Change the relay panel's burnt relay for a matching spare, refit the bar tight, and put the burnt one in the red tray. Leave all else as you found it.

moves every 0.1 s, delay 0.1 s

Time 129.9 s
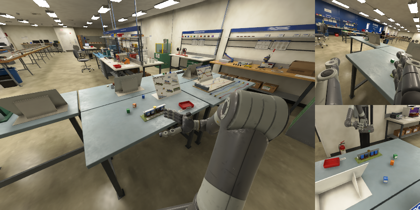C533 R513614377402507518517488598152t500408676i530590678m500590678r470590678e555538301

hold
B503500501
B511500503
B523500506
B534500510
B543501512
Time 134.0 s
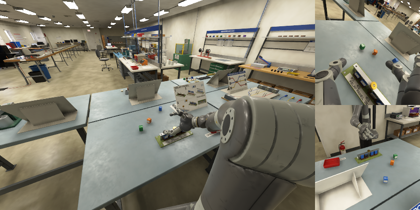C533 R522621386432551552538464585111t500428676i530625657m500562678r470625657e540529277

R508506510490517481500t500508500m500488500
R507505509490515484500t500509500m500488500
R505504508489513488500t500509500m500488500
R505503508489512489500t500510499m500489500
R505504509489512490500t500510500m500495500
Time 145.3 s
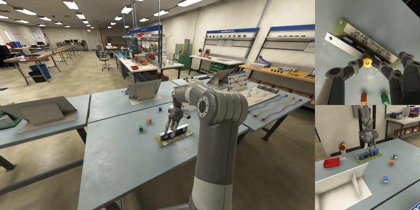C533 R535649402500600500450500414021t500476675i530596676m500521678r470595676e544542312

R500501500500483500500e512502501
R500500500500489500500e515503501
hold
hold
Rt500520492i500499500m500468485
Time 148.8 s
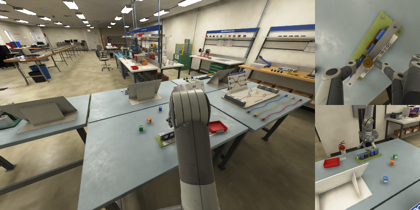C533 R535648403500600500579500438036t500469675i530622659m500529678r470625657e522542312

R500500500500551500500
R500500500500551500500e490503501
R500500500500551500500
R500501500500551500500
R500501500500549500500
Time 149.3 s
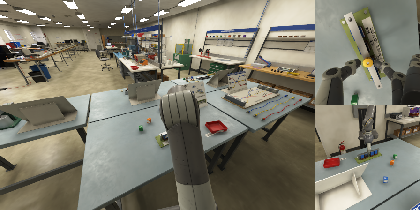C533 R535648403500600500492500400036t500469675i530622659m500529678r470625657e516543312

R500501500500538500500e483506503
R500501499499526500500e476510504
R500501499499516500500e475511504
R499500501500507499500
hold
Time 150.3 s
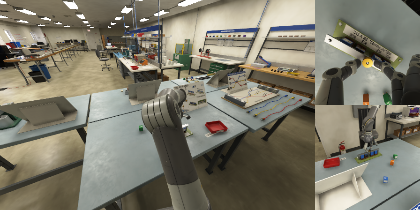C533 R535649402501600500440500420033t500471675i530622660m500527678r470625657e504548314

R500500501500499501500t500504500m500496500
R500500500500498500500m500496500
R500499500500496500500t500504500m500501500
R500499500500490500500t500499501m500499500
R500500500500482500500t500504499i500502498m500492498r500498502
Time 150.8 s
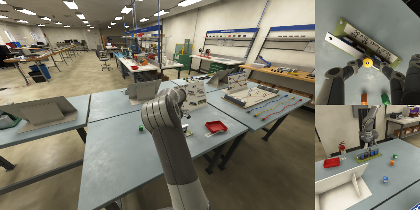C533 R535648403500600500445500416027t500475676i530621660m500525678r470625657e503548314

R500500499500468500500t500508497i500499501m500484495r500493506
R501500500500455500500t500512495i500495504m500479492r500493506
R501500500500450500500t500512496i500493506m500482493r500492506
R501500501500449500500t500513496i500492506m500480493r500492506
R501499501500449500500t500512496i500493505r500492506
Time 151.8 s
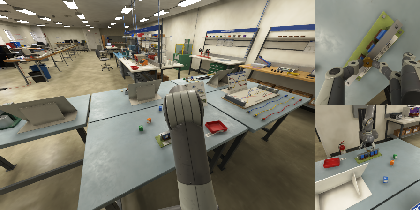C533 R535649402501600500591499458022t500477675i530606672m500522678r470604672e518543312

R500500502500450500500
R500500502500449501500r500496502
R499500502500449501500r500496502
R499500502500449500500
R499500502500450500500
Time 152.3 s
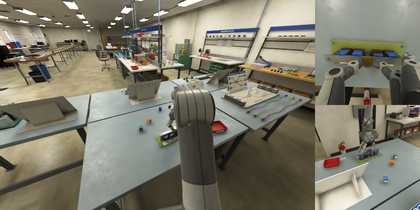C533 R535649402500600500586500552022t500476675i530605672m500522677r470596676e525541312

R498500502500450501500
R498500502500449501500
R498500501500449500500
R498500501500449500500
R498500501500450501500
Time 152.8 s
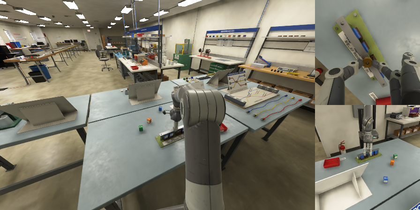C533 R535649402501600500505500600022t500476675i530605672m500521677r470595677e530541311

R498500501500450500500
R497500500500449500500
R498500500499449500500
R498500500499450500500
R498500499500450500500
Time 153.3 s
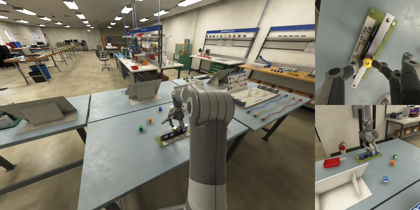C533 R535649403500600500420500561022t500476675i530605672m500521677r470595677e535541311

R498500499500449500500
R499500499499449500500
R499501499499450500500
R499501499500450500500
R500500499500449500500
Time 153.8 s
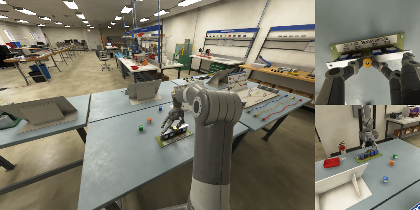C533 R535649402500600500405500469022t500476675i530605672m500521677r470595677e540541311

R500500500499449500500
R500501500500452500500
R500500500500464500500
R500500500500477500500
R500501500500484500500e514502501
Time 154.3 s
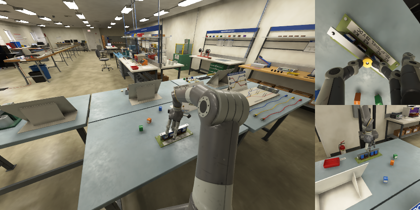C533 R535648402500600500459500409022t500476675i530605672m500521677r470595677e545542312

R501500500500490500500
hold
hold
hold
hold
Rt500511497m500484495
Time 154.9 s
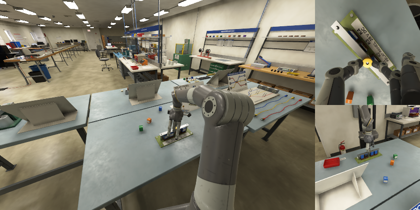C533 R535649402500600500470500405022t500476675i530605672m500521677r470595677e549542312

R501501501500502500500t500504499i500501499m500493498
R501501500500507500500t500499500i500501500m500501500
R500501500500514500500t500498500i500501500m500501500
R500500500500529500500t500497500m500502500
R500499500500544500500t500496500m500503500
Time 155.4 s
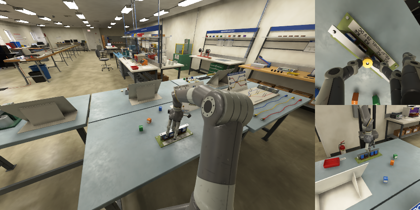C533 R535649402500600500454500411026t500474675i530605672m500524678r470595677e548542312

R499498500500550500500i500501499m500503500r500502499
R500499500500551500500t500497500i500502499
R500500500500551500500t500499500i500508494r500511494
R500500500500551500500t500499500i500510493m500501500r500517491
R500500500500551499500i500516489m500501500r500517490
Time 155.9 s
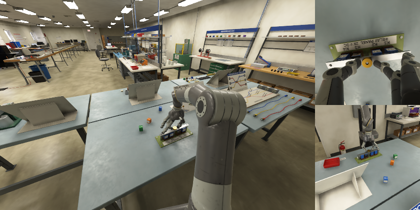C533 R535649402500600500401500486033t500470675i530605672m500527678r470601673e543541312

R500500500500551499500t500499500m500501500r500516489
R500500500500551500500i500510493r500512491
R500500500500551500500i500505496r500510492
R500500500500551500500i500506495
R500500500500551500500i500506495
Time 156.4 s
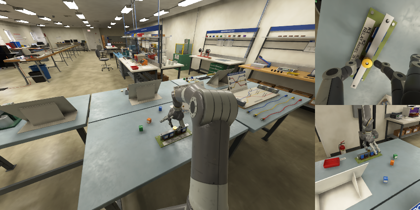C533 R535649403500600500434500575035t500470675i530620662m500528678r470623659e538541312

R500499499500551500500
R500499500501551500500r500501499
R500500500501551500500i500501499
R500500500500551500500
R500500500500551500500
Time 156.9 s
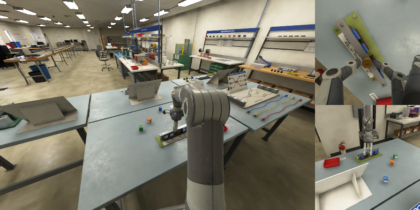C533 R535648403500600500526500597035t500470675i530624657m500528678r470624658e533541311

R500500500500551500500e495501500
R500500499500551500500r500502498
R500500500500551500500
R499500500500551500500
R500500500500551500500
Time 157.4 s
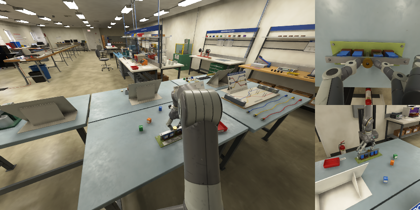C533 R535648402500600500595500531035t500470675i530625657m500528678r470623659e529541311

R500500500500551500500
R500500500500551500500
R500500500500551500500
R500500500500551500500
R500500500500550499500
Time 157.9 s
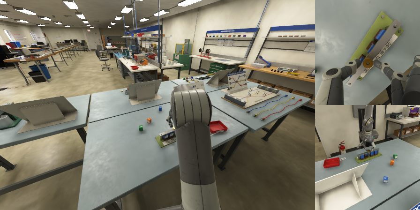C533 R535648402500600500578500438035t500470675i530625657m500528678r470623659e523542312

R500500500500550499500
R499500500500551500500
R500500500500551500500
R500501500500551500500
R500502500500549500500
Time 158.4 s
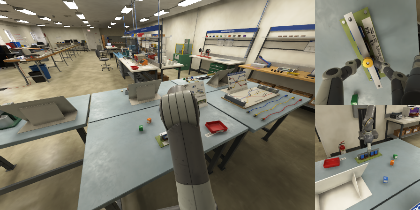C533 R535648402500600500492500400035t500470675i530625657m500528678r470623659e516543312

R500501500500538500500
R500500500500526500500e478509503
R501500499500516499500e472512504
R499500500500507499500
hold
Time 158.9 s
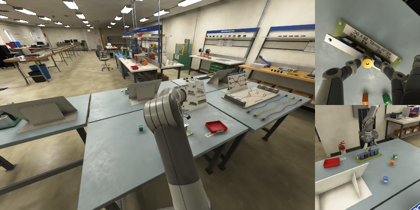C533 R535648402500600500440500420035t500470675i530625657m500528678r470623659e505547314

hold
hold
Rt500504500m500495500r500502498e496502501
R500500500500499500500
Rt500504500m500495500
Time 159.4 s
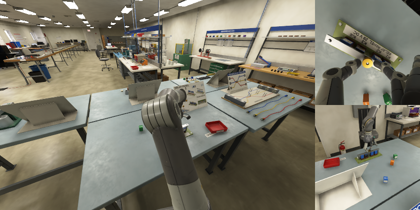C533 R535649402500600500440500420032t500471675i530625657m500526678r470622659e504548314

R500500500500499500500t500504500m500495500
R501499500500498500500t500504501m500499500
R500499500500496500500t500502499i500499500m500495498
R500500500500490500500t500506497i500496503m500487495r500499500
R500500500500482500500t500511495i500493506m500480492r500495504
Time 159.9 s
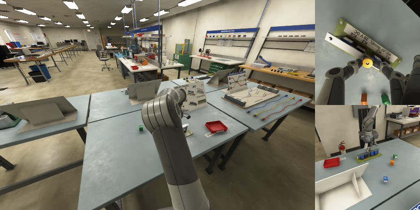C533 R535649402500600500445500416026t500474676i530623658m500524678r470622660e504548314

R501500500500468500500t500512496i500492506m500479492r500493506
R501499500500455500500i500492506r500494505
R501499500500450500500i500492506r500495503
R501499501500449500500i500492505r500495503
R501499501500449500500i500492505
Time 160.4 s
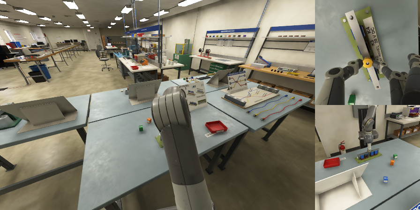C533 R535649402500600500516500401022t500476675i530613666m500522677r470609670e510545313

R501499501500449500500i500492505r500502499
R501499501500450501500i500492505
R501499502500450501500i500492505
R500499502501449500500i500492504r500502498
R500499502501449500500
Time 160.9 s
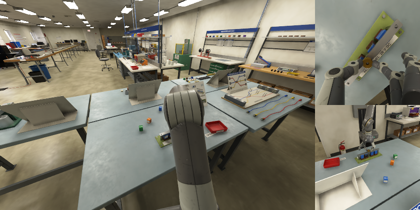C533 R535649402500600499591500458022t500476675i530600674m500522677r470607671e519543312

R500499502500449500500
R499499502500449500500i500497501
R499499502500450501500
R499499501500450501500
R499499501500449500500
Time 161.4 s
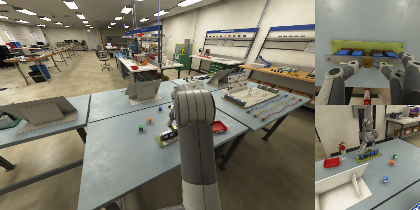C533 R535649402500600500586500551022t500476675i530594676m500521677r470602674e525541312

R498499501500449500500
R498499501500449500500
R498499501500449501500
R498499501500449501500
R498499501500450500500
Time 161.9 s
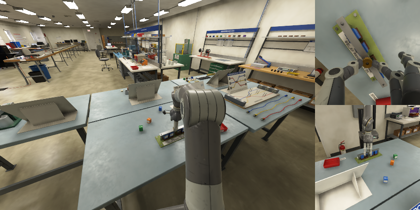C533 R535649402500600500506500600022t500476675i530594676m500521677r470602674e531541311

R498499500500450500500
R498499500500449500500
R498499500500449500500
R499499500500449500500
R499500500499450500500
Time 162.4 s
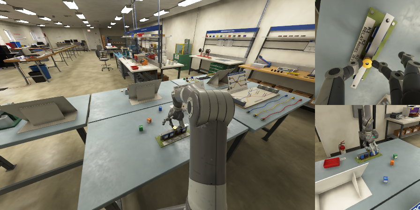C533 R535648403500600500420500561022t500475675i530594676m500521677r470602674e535541311

R499499499499450500500
R499499500500449500500
R500500500500449500500
R500499500500450500500
R500499500500450500500
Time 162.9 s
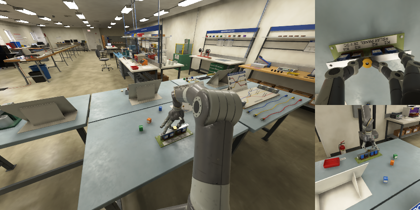C533 R535648402500600500405500468022t500475675i530594676m500521677r470602674e540541312

R500499500500449500500
R500499500500452500500
R500499501500465500500
R500500501500478500500
R500500501500484500500e512502501
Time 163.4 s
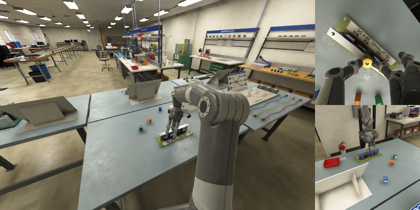C533 R535648402500600500458500409022t500476675i530594676m500521677r470602674e545541312

R500499501500489500500e516503501
hold
hold
Rm500482494r500506497
Rt500505498m500491497r500503498
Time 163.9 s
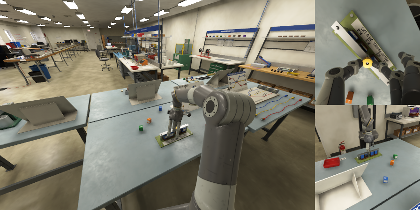C533 R535648402500600500470500405022t500476675i530594676m500521677r470602674e549542312

R500500501500502500500t500499500m500499500r500499500
R500500501500507500500t500498500m500501500r500496502
R500500500500514500500t500497500m500502500r500499501
R500500500500529500500t500496500m500503499
R500500500500544500500t500496500i500504498m500503499r500503499
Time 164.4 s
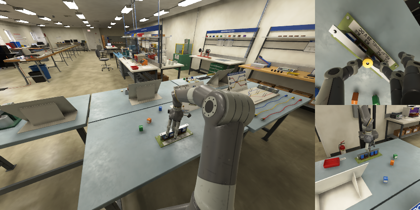C533 R535648402500600500455500411028t500473675i530594676m500525678r470603674e549542312

R500500500500551500500i500506497r500503498
R500500500500552500500i500514493m500502500r500509494
R500499500500551500500i500516491r500512492
R500499500500551500500i500516490m500501501r500517488
R500500499500551500500i500514490r500511491
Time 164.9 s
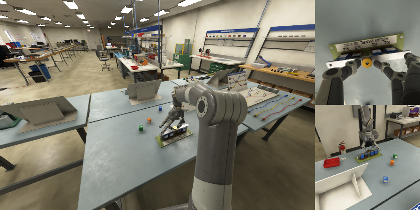C533 R535648403500600500401500486034t500470675i530609668m500527677r470612668e544541312

R500500499500551500500i500511491r500509492
R500500500500551500500t500499501i500508493r500506494
R501500500500551500500i500505496
R500500500500551500500r500503498
R500500500500551500500
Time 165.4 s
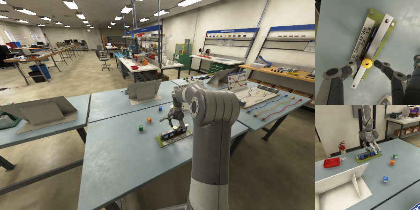C533 R535648402500600500434500575036t500469676i530624657m500528678r470623657e539541311

R500500500500551500500
R500500500500551500500
R500500500500551500500
R500500500500551500500
R500500500500550500500
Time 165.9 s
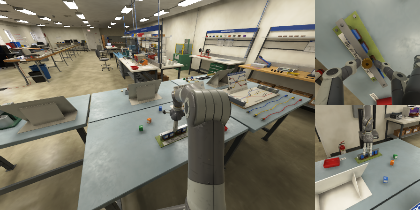C533 R535648403500600500526500596036t500469676i530624657m500528678r470625657e534541312

R500500500500551500500
R500500499500551499500
R500500500500551500500
R500500500500551500500
R500500500500551500500
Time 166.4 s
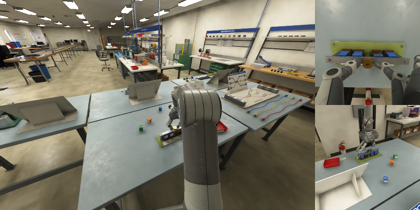C533 R535648402500600500595500531036t500469676i530624657m500528678r470625657e528541312

R499500500500551500500
R500500500500551500500
R500500500500551500500
R500500500500550500500
R500500500500551499500
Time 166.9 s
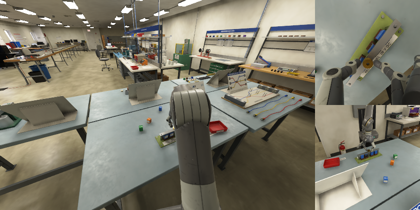C533 R535648402499600500579500438036t500469676i530624657m500528678r470625657e523542312

R500500500500551499500
R499500500500551500500
R500500500500551500500e490502501
R501500500500551500500
R500500500500548500500
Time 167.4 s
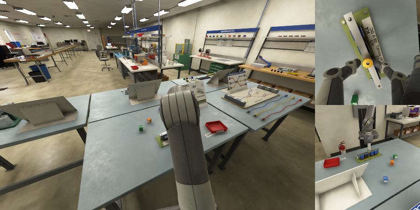C533 R535648402500600500492500400036t500469676i530624657m500528678r470625657e516543312

R499500500500537500500e483506502
R500500500500526500500e476510503
R501500500500517500500e474512504
R500500500
R500500500500501499500
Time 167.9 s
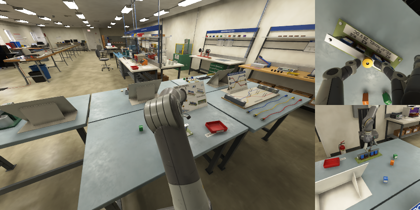C533 R535648402500600500440500420036t500469676i530624657m500528678r470625657e505547314

hold
hold
Rt500506500m500494500
R500499500500499500500e495502501
Rt500506500m500494500e495503501
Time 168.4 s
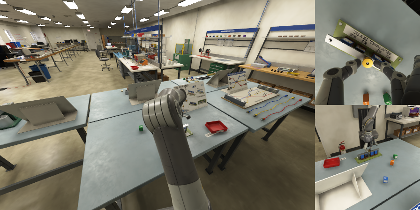C533 R535648402500600500440500420031t500471676i530624657m500526678r470625657e504548314

R499500500500499500500t500506500m500499500
R501500500500498500500t500503499m500495498
R501500500500496500500t500508497i500495504m500487495r500497503
R500500499500490500500t500512495i500493506m500479492r500493506
R500500499500482500500t500513495i500492506m500478492r500491508
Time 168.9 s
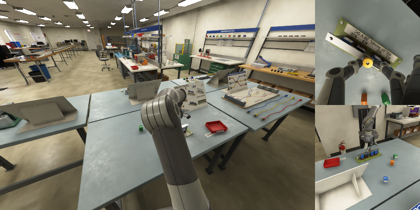C533 R535648402501600500445500416025t500475676i530622659m500523678r470623658e503548314

R501499500500468500500t500513495i500492506r500492506
R501499500500455500500i500492506r500492506
R501499500500450500500i500492505r500493505
R501499500500450500500i500492505
R501499501500449500500i500492505
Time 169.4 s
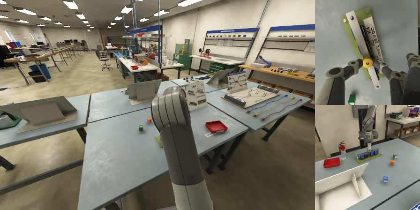C533 R535648402500600500516500401024t500476676i530609668m500523678r470608671e510545313

R501499501500449500500i500492505r500501499
R501499501500450500500i500492505
R501499501500450501500i500492504
R501499502500449501500
R500499502501449500500
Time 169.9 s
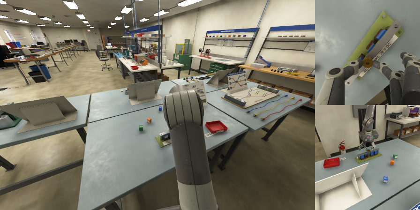C533 R535648402500600499591500458024t500476675i530598675m500523678r470603673e518543312

R500499502501449500500i500497501
R500499502500449500500
R499499502500450501500
R499499502500450501500
R499499502500449500500
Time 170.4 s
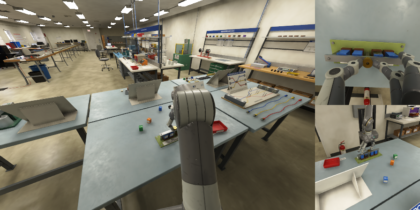C533 R535648402500600500586500551024t500476676i530594676m500523678r470603674e525541312

R498499502500449500500
R498499502500449501500
R498499502500449501500
R498499501500450500500
R497499501500450500500
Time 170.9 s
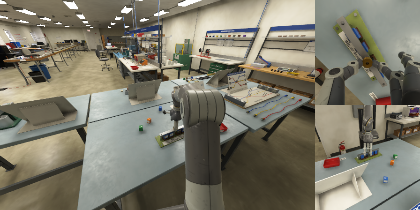C533 R535648402500600500506500600024t500475676i530594676m500522678r470603674e530541311

R498499501500449501500
R498499500500449501500
R497499500500449500500
R498499500500450500500
R498499499499450500500
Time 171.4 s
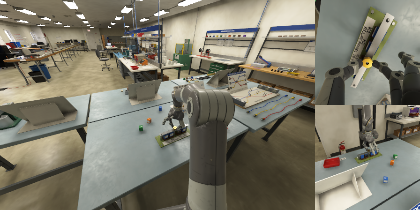C533 R535648403500600500420500561023t500475676i530594676m500522678r470603674e535541311

R498499499499449500500
R499499499500449500500
R499499499500450500500
R499499499500450500500
R500500499500450500500
